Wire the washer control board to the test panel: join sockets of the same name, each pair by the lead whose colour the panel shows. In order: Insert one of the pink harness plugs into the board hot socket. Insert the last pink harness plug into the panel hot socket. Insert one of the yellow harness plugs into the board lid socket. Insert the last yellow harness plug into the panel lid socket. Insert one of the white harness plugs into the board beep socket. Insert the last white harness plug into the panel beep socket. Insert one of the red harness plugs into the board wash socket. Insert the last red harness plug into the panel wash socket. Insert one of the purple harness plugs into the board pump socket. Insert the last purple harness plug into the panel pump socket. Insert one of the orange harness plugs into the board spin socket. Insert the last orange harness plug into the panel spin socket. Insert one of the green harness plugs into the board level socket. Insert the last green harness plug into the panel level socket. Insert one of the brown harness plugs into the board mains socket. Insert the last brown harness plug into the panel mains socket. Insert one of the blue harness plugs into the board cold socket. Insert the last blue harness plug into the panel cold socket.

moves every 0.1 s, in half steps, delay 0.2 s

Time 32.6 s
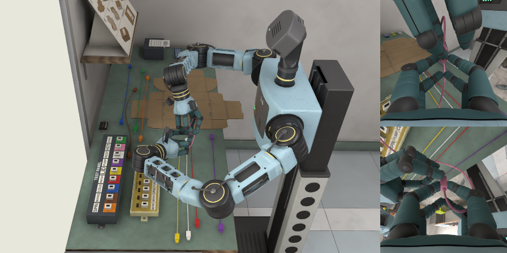C539 R509737533530592473566501575005t518490630i519511630m481505628r481495628e514708618 L502747531564522573575500434016t519516631i519484631m481491629r481509629e528728444

R488502501504512502500t500529481i500458466m500465471r500535470 L479488416482512546500t500503500i500496500m500490502r500509502
R470502499510526503500t500530480i500457464m500464469r500536468 L494488412477516562500r500506501
R441502495516552505500 L510492411472520575500
R415502493525576506500 L518494412469522581500t500501500r500503500
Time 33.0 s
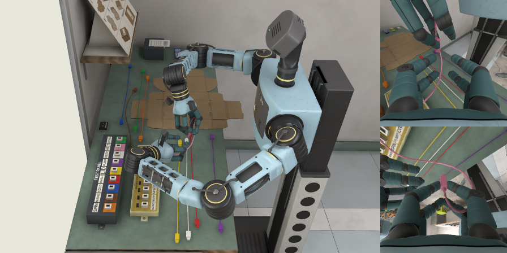C539 R507737533528592473570500572005t518490630i519511630m481505628r481495628e514708618 L498745518561540568571510430026t519521631i519479631m481480631r481519631e529722439

R391504489529598508500e489458463 L523496414467524581500e546438432
R377504491529610508500e488458457 L523496414465526581500m500499500
R369504493525618510500e490456453 L523498416463532578500
R368506502521622514500 L523500416458536572500
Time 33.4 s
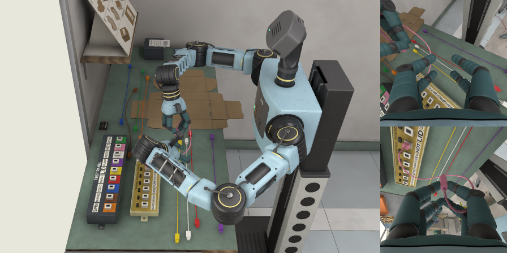C539 R491738531514596477594494533005t518490630i519511630m481505628r481495628e512703613 L501745504543574552554525420028t519522631i519478631m481479631r481522631e537713428

R371508517514622517500 L523500418454538568500
R374510533508624519500 L523498420452538566500
R378512551502622522500 L523500422451538564500
R381514563496622524500 L522500428453536560500
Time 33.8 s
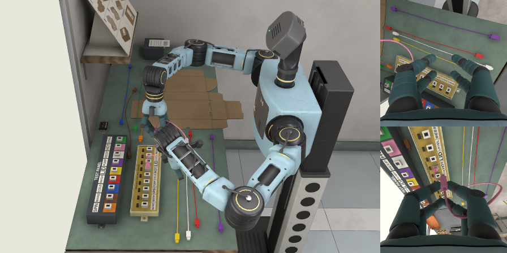C539 R470739532495599484595500468005t518490630i519511630m481505628r481495628e511698607 L503745490516595526527521406028t519522631i519478631m481478631r481522631e546707420

R384516570490622525500e503494512 L519500440462530549500
R386518572484620527500 L514500457471522537500
R390524570480612528500 L510500475482514522500
R399532563478600528500
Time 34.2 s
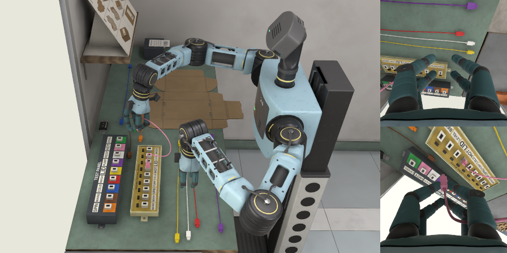C539 R451741542474596491554507416005t518490630i519511630m481505628r481495628e511698608 L506745479489599504506504400028t519522631i519478631m481478631r481522631e555704415

R420548549482578524500 L504502496
R441564535487554517500
R464580519493532511500
R477584510
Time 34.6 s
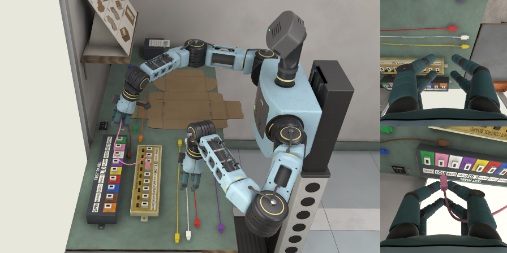C539 R436747551460592498509502400005t518490630i519511630m481505628r481495628e511701608 L506745477485599500503500400028t519522631i519478631m481478631r481522631e557704414

R488574505
R494558505
R498534502
hold
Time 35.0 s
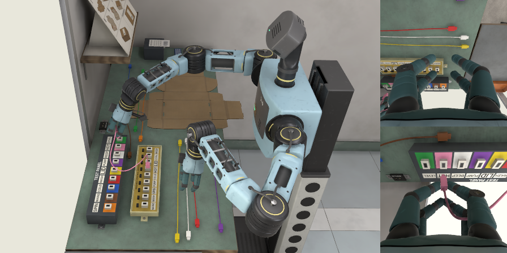C539 R433759552458591499503501400005t518490630i519511630m481505628r481495628e511707606 L506745477485599500503500400028t519522631i519478631m481478631r481522631e557704414

hold
hold
hold
R502516504492498499500
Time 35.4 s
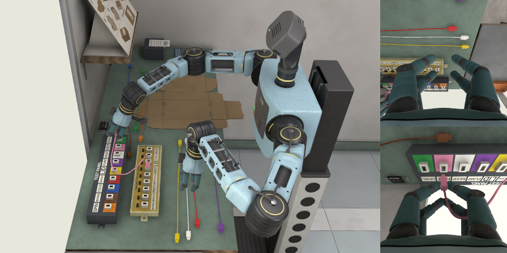C539 R433761552458591499503501400005t518490630i519511630m481505628r481495628e511708606 L506745477485599500503500400028t519522631i519478631m481478631r481522631e557704414

R502528504486498499500
R503534506
R502528504492498501500
R502522502e500502500
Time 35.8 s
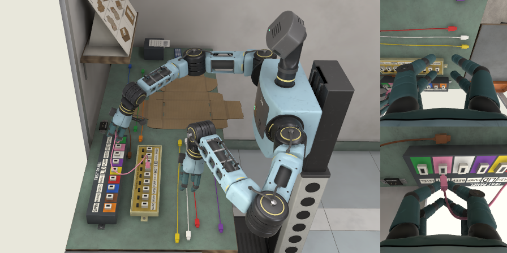C539 R433764552458591495503496400005t518490630i519511630m481505628r481495628e512710608 L506745477485599500503500400028t519522631i519478631m481478631r481522631e557704414

R504520500
R502520502
R502520504
R502522504
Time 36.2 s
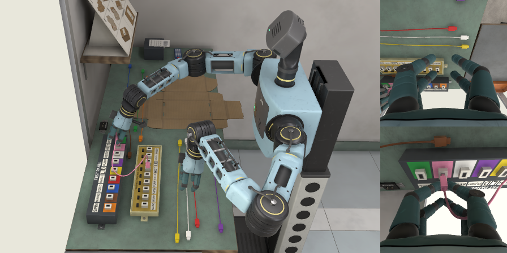C539 R433767552458590493504494400005t518490629i519511630m481505628r481495628e512711608 L506745477485599500503500400028t519522631i519478631m481478631r481522631e557704414

R502524504
R500524504 L498502502
hold
hold
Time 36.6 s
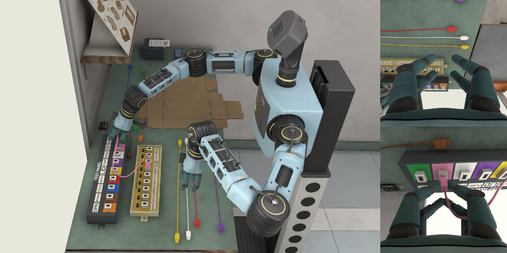C539 R433768552458590493504494400004t518491629i519511630m481505628r481495628e512711608 L507745477485599500503500400028t519522631i519478631m481478631r481522631e556704414

hold
hold
hold
R501522506
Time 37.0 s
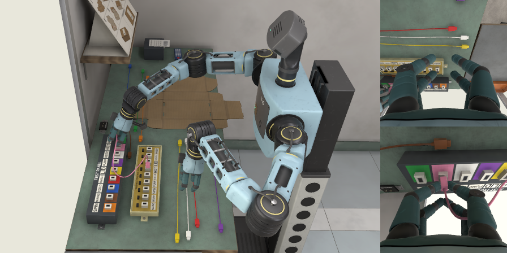C539 R433769552458591493504494400004t518491629i519511630m481505628r481495628e512712608 L506745477485599500503500400028t519522631i519478631m481478631r481522631e556704414

R501532506
R501532506
hold
R498518504
R500508502
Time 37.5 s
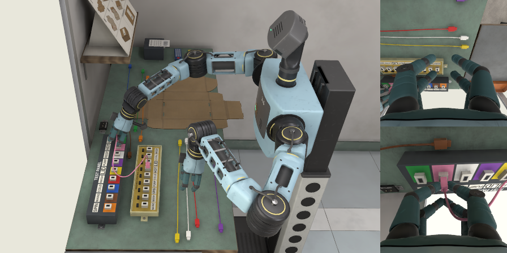C539 R433769552458590492504494400004t518491629i519511630m481505628r481495628e512712608 L507745477485599500503500400028t519522631i519478631m481478631r481522631e556704414

R500504502
hold
R500506502
hold
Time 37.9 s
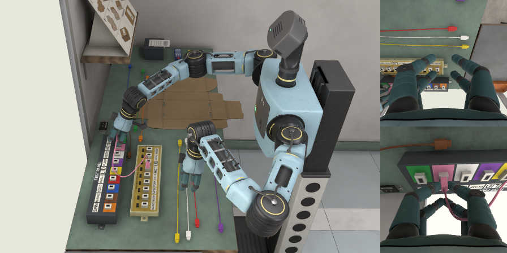C539 R433769552459591493504494400004t518491629i519512630m481505628r481495628e512712608 L506745477485599500503500400028t519522631i519478631m481478631r481522631e556704415

hold
hold
Rt501523487i500464475m500471478r500529478 L499510494500486498500
Rt500508496i500486494m500489494r500511494 L497520484500470498500
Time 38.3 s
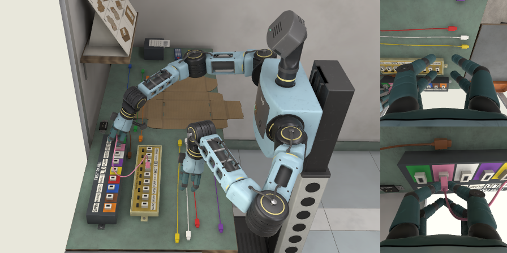C539 R433769552458591493504494400004t518491629i519512630m481505628r481495628e512712608 L506745477485599500503500400028t519522631i519478631m481478631r481522631e556704414

R502502502t500499500i500501500m500501500r500499500 L491538467500440496500
R506492503t500497500i500503500m500503500r500497500 L486552451500414496500
R516472505t500496500i500504500m500504500r500496500 L483566439500394496500
R527446506t500500499i500500499m500500499r500500499 L482572433498382496500
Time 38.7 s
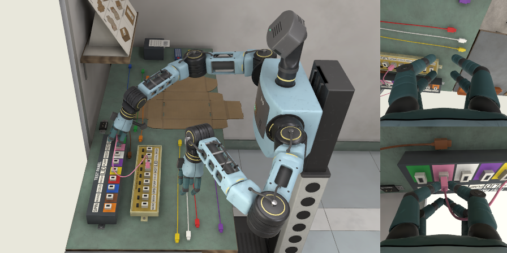C539 R433769552458591493504494400009t518489629i519514631m481507628r481493629e512712608 L505750472487599497529500404028t519522631i519478631m481478631r481522631e558705414

R541418508t500494501i500505500m500508501r500491501 L484576431496376498500
R551400510t500493501i500505500m500510502r500489502 L484578431492374503500
R560390515500500498500t500493502i500506501m500511503r500489503e508446545 L486580435490378505500
R568388520t500495502m500508502r500492502 L489576441491384507500
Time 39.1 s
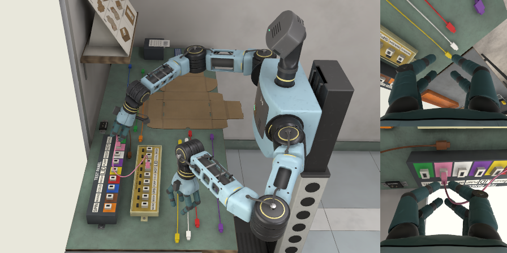C539 R438758553458590493504494400019t518483630i519518630m481513629r481487629e513707614 L502761461494599489581498442028t519522631i519478631m481478631r481522631e559708414

R581406535501500494500m500505501 L492564455491406507500
R599432550503500490500 L497548466492430505500e494506503
R617464570503500484500t501499500m500502500 L498528482494458503500
R630490585504500482500r500499500 L499514492
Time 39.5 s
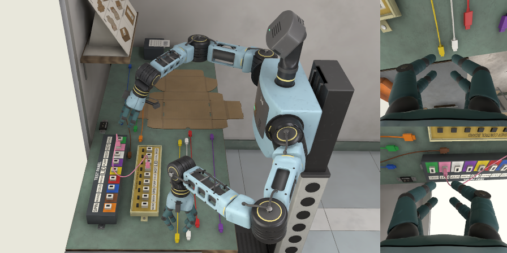C539 R448744556459591493504494400026t518479631i519521631m481520631r481479631e515701621 L500771453499599483599499490028t519522631i519478631m481478631r481522631e559710414

R637508594506500477500 L500506500498492502500
R641514596506500477500e573502596 L502502502
R643516598506500475500e582500593
R643518596506500475500e590500589
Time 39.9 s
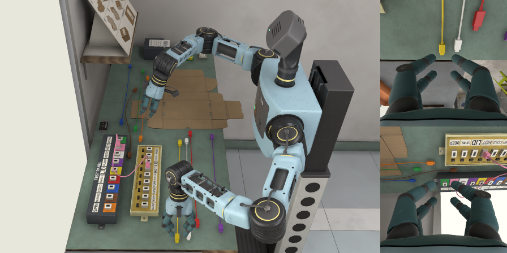C539 R467741569467594495504496400027t519478631i519521631m481522631r481478631e523700635 L500774452501598481600500503028t519522631i519478631m481478631r481522631e558710414

R639518594506500475500e595500580
R630516587506500477500
R607514571504500482500
R579510551503500486500
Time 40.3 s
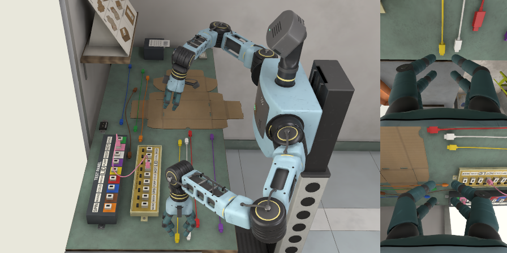C539 R492744586479598498503498400027t519478631i519521631m481522631r481478631e541700653 L500774452501598481600500503028t519522631i519478631m481478631r481522631e559710414

R547508530
hold
R511504507
hold
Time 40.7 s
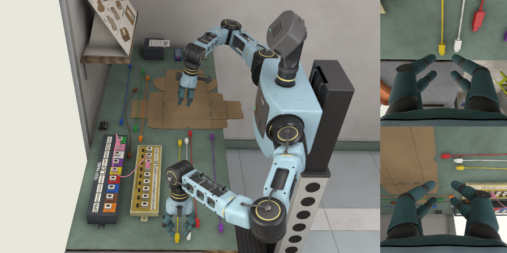C539 R502745592484599499503499400027t519478631i519521631m481522631r481478631e549701658 L500773452501598481600500503028t519522631i519478631m481478631r481522631e558711414

hold
hold
L500516496t500499500i500502500m500501500
L497534490498502500500t500496499i500507498m500506499r500494499
L495556486496504500500t500499500i500501500m500501500r500500501
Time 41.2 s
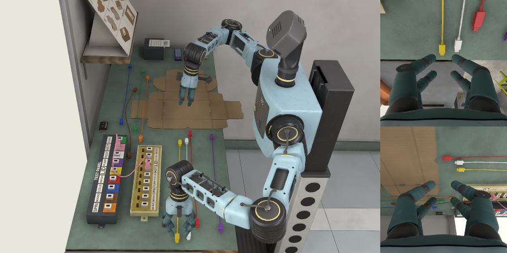C539 R502745592485599499503499400027t519478631i519521631m481522631r481478631e549701658 L500774452501598481600500503028t519522631i519478631m481478631r481522631e558711414

L497566484496504500500r500499500
L499562486
L501548488t500495500i500504500m500504500r500495500
L501530494t500495500i500505500
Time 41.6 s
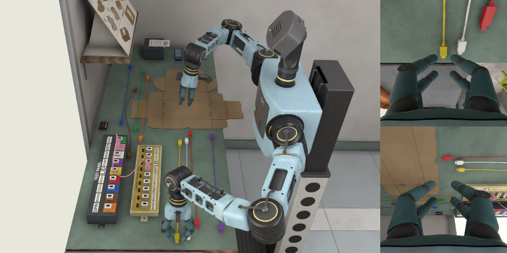C539 R502745592485599499503499400027t519478631i519521631m481522631r481478631e549701658 L499782450501598480600500501024t519521631i519480631m481480631r481521631e558713415

L502516496t500495500i500505500
Lt500495500i500505500m500504500r500495500
Lt500495500i500505500m500504500r500495500
Lt500495500
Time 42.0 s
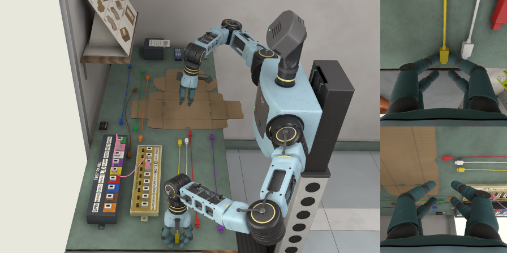C539 R502745592485599499503499400027t519478631i519521631m481522631r481478631e549701658 L499786449500598479600500501017t519517631i519483631m481484631r481516631e558714415

Lt500495498i500508497m500506498r500493498
L504494500t500485493i500523489m500520491r500480490
R502500496 L504478500t500479488i500534480m500530482r500470481
R500492482500500502500 L503448506504500500500t500482490i500531482m500522486r500478485
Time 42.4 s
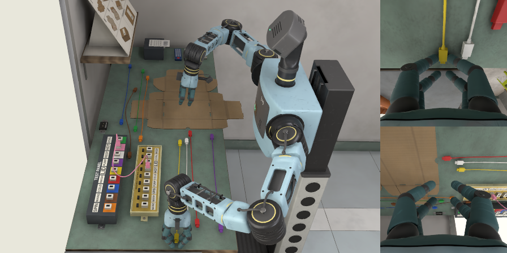C539 R502745592485599499503499400027t519478631i519521631m481522631r481478631e549701658 L498786449500598480600500501011t519512631i519485631m481489630r481510630e558714415

R501484464500500504500 L501424514510500499500t500488494i500522489m500513493r500487493
R500468430501500508500 L497416534526500502500t500495498i500513495m500503498r500496498
R499456400501500510500 L495420557546500500500t500492497i500517493m500507497r500493497
R497444372499500512500 L491430581566500500500t500489495i500520490m500511494r500489494
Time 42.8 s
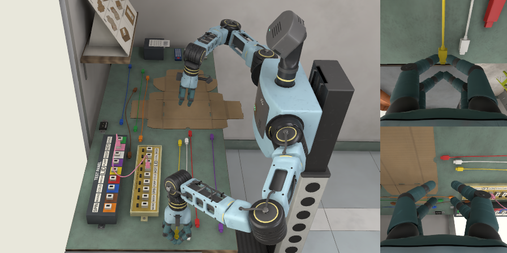C539 R502744589484599499503499400027t519478631i519521631m481522631r481478631e545700656 L499778450500598483600500501009t519511630i519486631m481494628r481505628e559711414

R495436356499500514500e386454393 L489440599580500501500t500486494i500524488m500515492r500485492
R497432348497500516500e393448375 L488444611591498502500t500484493i500527486m500518490r500482490
R499430346498500518500e406442362 L488446615595498502500t500482491i500529483m500520487r500480487
R500430343498500518500e423436354 L488448617597498502500t500481490i500530482m500521486r500479486
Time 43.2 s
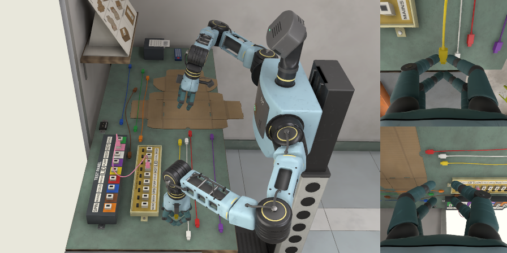C539 R501735569478597500503500400027t519478631i519521631m481522631r481478631e527694640 L497767463500599516600500501009t519512630i519486631m481494628r481505628e562709413

R500430343498498518500 L486448618597498504500i500530483m500521487r500480487
R498432344497498516500 L484450620597498504500t500482491
R496436344497498516500 L484450618597496504500t500481491i500531482m500521487r500479486
R497450350497500516500 L484454616595496502500e481536512
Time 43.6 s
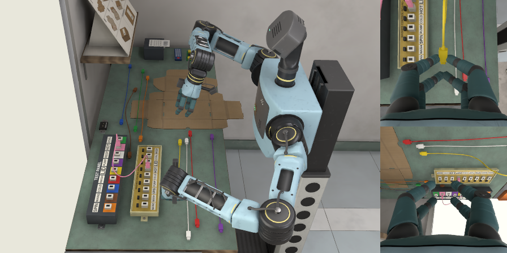C539 R500723545469595499503500400027t519478631i519522631m481522631r481478631e516684617 L495758483499578563600500501009t519511630i519487631m481494628r481505628e563711413

R496466360497500516500 L485458610589496502500
R498484386497500514500 L488466591572496502500
R497498416497498510500 L492476567554496501500
R498502450 L496486543
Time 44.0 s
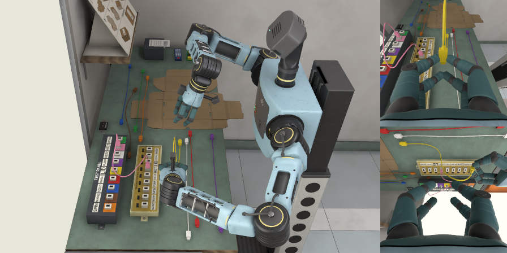C539 R499715521462592500503501400027t519478631i519522631m481522631r481478631e514678594 L493750501498539592600500502009t519511630i519487631m481494628r481504628e560717415

L498494522516498501500
Lt500484493i500528485m500518490r500482489
R502502502498500502500 Lt500490496i500519491m500510495r500490495
Lt500493498i500514494m500505498r500495498
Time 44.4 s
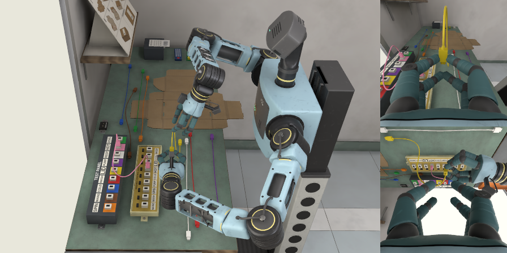C539 R498715512459591499504500400027t519478631i519522631m481522631r481478631e515678588 L492747508497521598600500503009t519511630i519487631m481494628r481504628e558720416

Lr500495497
Lt500492497
hold
hold
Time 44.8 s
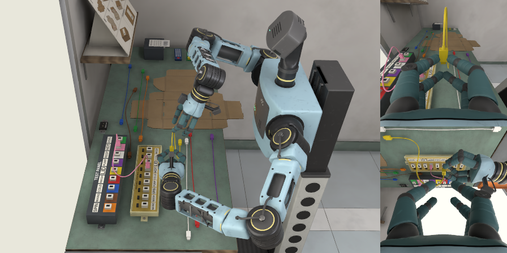C539 R498715512458591498504500400027t519478631i519522631m481522631r481478631e515678588 L492747508497521598600500503010t519513631i519487631m481493628r481506628e558721416

L502500504i500513495m500505498r500495498
hold
R500500504
L502502504
hold
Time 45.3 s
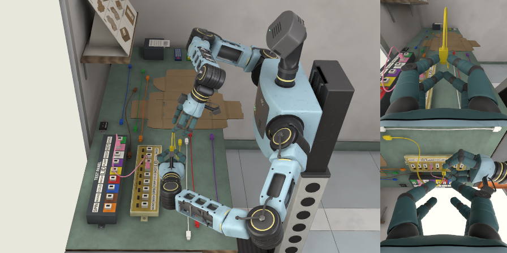C539 R498715512458591498504500400027t519478631i519522631m481522631r481478631e515678588 L492747508497521598600500503010t519512631i519486631m481493628r481506628e558721416

hold
Lt500492497
hold
R502504502t500501500i500499500 L502500502
R496520500t500506498i500492498m500493498r500508498
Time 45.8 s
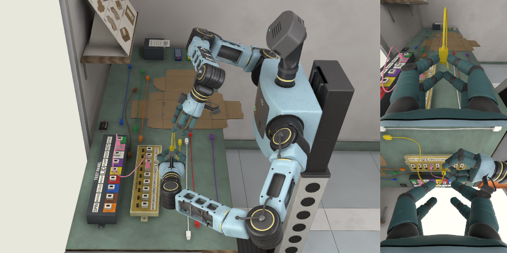C539 R498715512458591498504500400027t519478631i519522631m481522631r481478631e515678589 L492747508497521598600500503010t519512631i519486631m481493628r481506628e558721416

R486538501t500502500i500498500m500498500r500502500
R472566500502502500500t500506498i500490497m500491498r500510497
R462586499t500499501i500502501m500501501r500498501e490532499
R460594499
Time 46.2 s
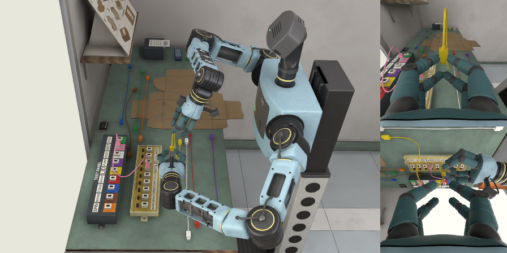C539 R496720512458591498503500400019t519482630i519517630m481518630r481483630e514680589 L492747508497521598600500503010t519512631i519486631m481493628r481506628e558721416

R464586501500502502500
R472568502
R482546502t500505500i500495500m500496500r500505500
R490528503r500505500
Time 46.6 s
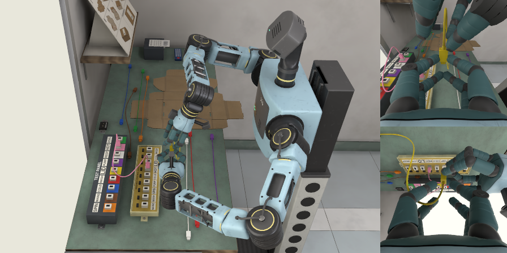C539 R489733512458591500502501400022t519481631i519519631m481519631r481481631e513686588 L492747508497521598600500503010t519512631i519486631m481493628r481506628e558721416

R496514502t500506500m500496500r500505500
R500508502t500505500i500495500m500496500r500505500
Rt500504500i500496500m500496501r500505500
Rt500501500i500499500
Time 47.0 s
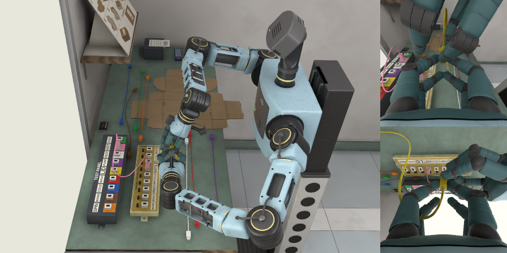C539 R488737512457590500502501400010t519487631i519514631m481515631r481486631e512687588 L492747508497521598600500503010t519512631i519486631m481493628r481506628e558721416

Rt500506497i500492496m500494497r500507497 Lt500494498i500510496m500504498r500496498
Rt500516492i500478488m500480489r500520489 L502500502t500498500i500503499m500501500r500499500
Rt500521489i500470482m500473483r500527483 L502500498t500501500i500499500m500499500r500501500e504508502
Rt500519491i500472485m500480488r500520488 L503496484t500503500i500497500m500497500r500503500e512510499
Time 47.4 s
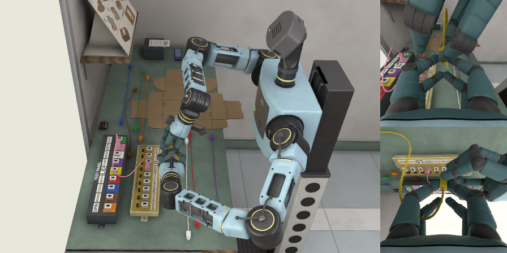C539 R488737511457590500502501400007t519489631i519512631m481507629r481494629e512688588 L492747508497521598600500503011t518513631i519486631m481493628r481506628e558721416

L505494465498500502500t500505500i500495500m500495500r500505500e518502494
Ri500472484 L507490445491504509500t500507500i500494500m500491501r500510501e523482486
Ri500473485 L510488433482508520500t500505500i500495500m500490502r500510502
Rt500517491m500482489r500518489 L515488436469514533500t500504500m500491502r500510502
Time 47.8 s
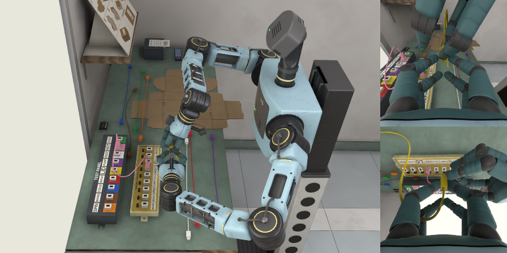C539 R488737511457591500502501400006t519490630i519512631m481506628r481496628e512687588 L492746505497521598600501503018t518517631i519482631m481490629r481510629e560722416

Rt500517492m500482490 L518490448458518546500m500493502
Ri500474486 L521494462449522555500m500496501
R501502506t500520490i500469481m500478486r500522486 L521496470443526559500r500503501
R499512514t499529481i500458466m500466472r500533472 L522498472441530559500
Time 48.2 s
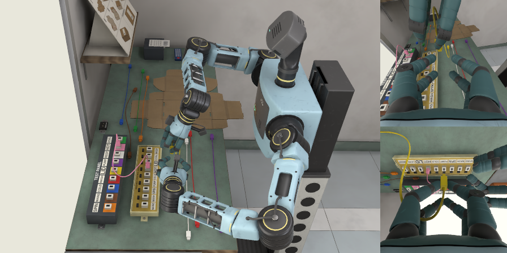C539 R488737511457590500502501400006t519490630i519512631m481506628r481496628e512688588 L494744494498540591597522492027t518522631i519478631m481479631r481520631e565714413

R494528529t499530480i500456463m500465470r500535469 L522498474441534557500m500499500
R488552551t500530479m500464469 L522498474440538553500
R480574574i500456462r500535469 L520498476438542550500
R466590591 L520498476438546548500
